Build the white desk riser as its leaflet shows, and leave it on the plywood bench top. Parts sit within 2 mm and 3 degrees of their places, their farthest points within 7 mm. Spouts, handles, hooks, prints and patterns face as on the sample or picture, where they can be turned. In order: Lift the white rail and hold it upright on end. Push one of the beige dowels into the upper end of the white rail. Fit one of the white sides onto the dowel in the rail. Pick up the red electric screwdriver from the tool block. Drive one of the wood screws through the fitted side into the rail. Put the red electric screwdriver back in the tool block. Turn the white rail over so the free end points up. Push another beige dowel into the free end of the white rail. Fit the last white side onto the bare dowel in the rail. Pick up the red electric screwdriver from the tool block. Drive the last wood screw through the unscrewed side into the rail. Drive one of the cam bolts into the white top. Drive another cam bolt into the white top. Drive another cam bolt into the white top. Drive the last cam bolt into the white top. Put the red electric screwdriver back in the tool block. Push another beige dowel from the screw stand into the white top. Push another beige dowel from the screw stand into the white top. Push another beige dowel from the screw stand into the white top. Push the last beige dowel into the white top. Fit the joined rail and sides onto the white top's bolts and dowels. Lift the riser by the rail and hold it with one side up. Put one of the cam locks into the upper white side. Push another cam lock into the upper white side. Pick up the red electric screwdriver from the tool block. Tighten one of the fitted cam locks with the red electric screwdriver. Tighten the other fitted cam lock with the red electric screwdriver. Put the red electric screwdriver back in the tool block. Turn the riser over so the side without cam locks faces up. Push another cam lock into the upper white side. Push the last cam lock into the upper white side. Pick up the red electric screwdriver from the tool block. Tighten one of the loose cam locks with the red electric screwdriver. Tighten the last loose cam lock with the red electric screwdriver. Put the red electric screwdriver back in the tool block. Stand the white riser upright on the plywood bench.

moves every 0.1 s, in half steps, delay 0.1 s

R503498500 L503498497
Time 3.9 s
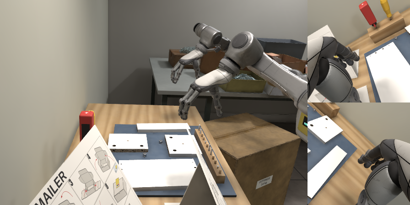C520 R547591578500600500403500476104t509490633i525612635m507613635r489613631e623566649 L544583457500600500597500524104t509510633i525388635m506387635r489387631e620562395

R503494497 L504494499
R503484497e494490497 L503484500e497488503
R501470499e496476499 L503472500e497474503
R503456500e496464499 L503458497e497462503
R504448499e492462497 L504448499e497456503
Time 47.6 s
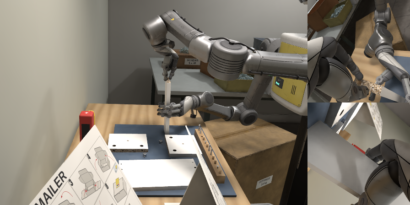C520 R517617547400500504496499400070t512508634i525594635m507595636r489595631e637643611 L523580547497600503438500421006t516465635i517434636m507453580r489457571e561541463

Rt501504500i500495500m500495500r500495500
Rt501504500i500495500m500495500r500495500
Rt501504500i500495500m500495500r500495500
Rt501504500i500495500m500495500r500495500
Rt501504500i500495500m500495500r500495500
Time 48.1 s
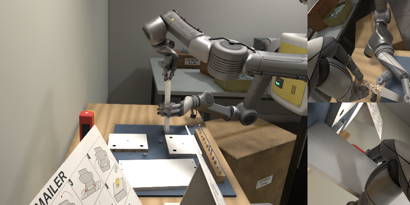C520 R517617547400500504496499400056t513514634i525586635m507587636r489587631e637643611 L523580547497600503438500421006t516465635i517434636m507453580r489457571e561541463

Rt501504500i500495500m500494500r500495500
Rt501504500i500495500m500494500r500495500
Rt501504500i500501500m500494500r500495500
Rt501504500i500502500m500494500r500495500
Rt500499500m500494500r500495500
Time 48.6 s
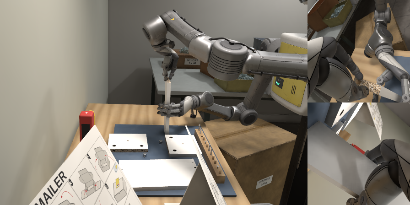C520 R517617547400500504496499400045t513519634i525583636m506577636r489579631e637643611 L523580547497600503438500421006t516465635i517434636m507453580r489457571e561541463

Rm500494500r500495500
Rm500494500r499495500
Rm500494500r499500500
Rm500494500r500501500
Rm500494500
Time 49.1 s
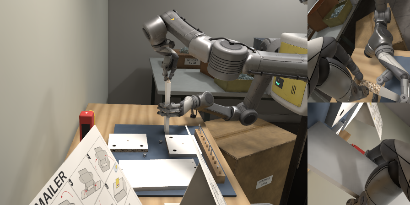C520 R517617547400500504496499400042t513517634i525583636m506568636r488576632e637643611 L523580547497600503438500421006t516465635i517434636m507453580r489457571e561541463

Rm500494499
Rt501514498i499493499m500497498r500498499
Rt503533492i499483496m500493496r500495499
Rt505548483i498474493m499489494r500493498
Rt504544483i498477494m499486494r500493498
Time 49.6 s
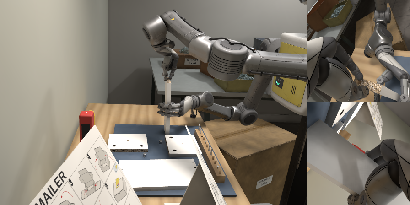C520 R517617547400500504496500400023t515528632i524574633m506562633r489573631e637643611 L523580547497600503438500421006t516465635i517434636m507453580r489457571e561541463

Rt503538485i498481495r500492498 Li500500499
Rt503537486i499483496m500493498
Rt503538485i499484496r500495499
Rt503540484i499485497m500494498
Rt503540484
Rt502540484
Rt502540484 L503498497
Rt502540484
Rt502540484m500494498
Rt502540484r500495499
Rt501540484
Rt501540484m499495499 L503498497i500500501
Rt501540484 L503492497
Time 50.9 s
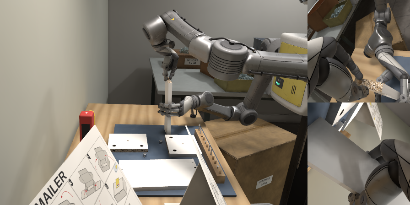C520 R517617547400500504496500400023t515527632i524572633m507560632r489571630e637643611 L523580547497600503438500421006t516465635i517434635m507453580r489457571e561542463

Rt501540484 L503482497
Rt501540484m500494498 L504468499
Rt501540484 L504460499
Rt500540484 L504464499
Rt500540484 L503476497
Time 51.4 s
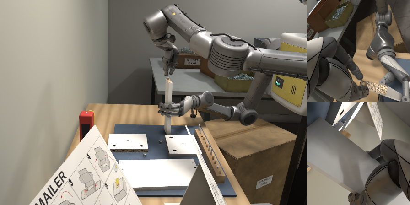C520 R517617547400500504496500400023t515527632i524572633m506560633r489571630e637643611 L523573547497600503438500421006t516465635i517434636m507453580r489457571e562538464

Rt500540484 L501488499
Rt500540484 L501494499
Rt500540484
Rt499540484r500494499
Rt499539484 Li500499500
Rt499540484 Lt498510502i499485500m499498506r500500502
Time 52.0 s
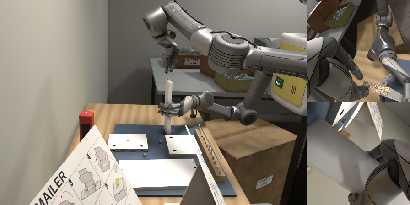C520 R517617547400500504496500400023t515527632i524572633m506560633r489571630e637643611 L523572547497600503438500421006t516465635i517434636m507453580r489457571e562537464

Rt499539484 Lt494535501i500458496m498483528r499496519
Rt499539484 Lt492556492i501439485m498445541r497467545
Rt498539484m500495498 Lt492560479i505444477m498417526r497422542
Rt498539485 Lt495541479i506469483m500430505r500414518
Rt498539485m500495499 Li507485489m502463493r502441495
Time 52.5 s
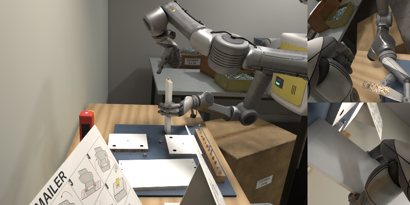C520 R517617547400500504496500400022t515527631i524572633m506560632r489570630e637643611 L523572547497600503438500421104t507529624i519367619m504384623r486403623e562537464

Rt498539485 Li504494495m502483492r503477491
Rt498539485 Lr501487492
Rt497539485 L500498494500498500500t500500499i500503503m501500502r500498501
Rt497539485 L492498489500496500500t500496502i500508507m500508507r500505506
R503498497500500503500t497539485 L479498476500492500500t501493505i500510510m500511510r500511510
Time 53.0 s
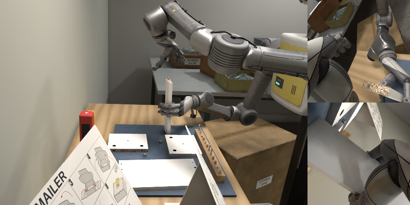C520 R517617547400500504496500400023t515527631i524572633m507561633r489570630e637643611 L523572547497600503439500421104t506539615i525358613m506358614r489359611e562537464

R504500499t497539485r500494498 L460498458500486500500t501491509i500511510m500510509r500506505
R506500500499500504500t497539485 L442498442500480500500t501491508i500505504m500505504r500505504e502492487
R506500500500500506500t496539485 L432502432501478499500t500497503i500505503m500504502e502492490
R506500500t496539485r500495499 L432508432500476500500t500497502i500502501m500501500
R506500500500500503500t496539485 L442532442499476499500t499499500i500503502m500501501
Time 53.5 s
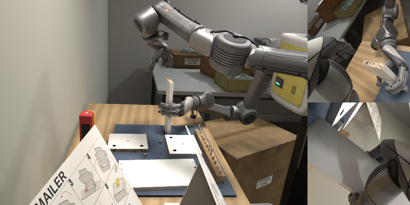C520 R518617547400497504496499400023t515527631i524572633m507561633r489569629e637643613 L509572534498600503452501412104t507528624i524372624m506372625r489371621e562536460

R503500500500500503500t496539485 L453554454499474499500t500502499i500501501
Rt496539485 L464578465500474500500t500499500m500499500
Rt495539485 L472592471500474500500t499499501i500502501m500501501
Rt495539485 L476598473500476500500t500500499i501500500m500501500e503550477
Rt495539485 L476598473500476500500t500501499m500501500
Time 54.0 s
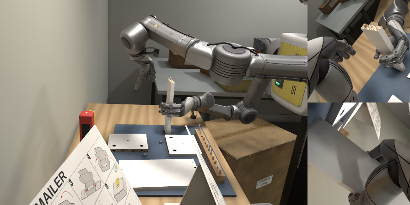C520 R518617547400496504496499400023t515527631i524572633m507561633r489570629e637643614 L498588525499600502471501404104t507526626i524374626m506372626r489371622e562545456

Rt495539485 L475598474500476500500t499499500i500501500m500501500
Rt495539485 L476598476500476500500t500501499i500499499m500499500
Rt495539485 L476598476500474500500
Rt494539485 L476596476500474500500
Rt494539485i499485497 L476592476500476500500e507544510
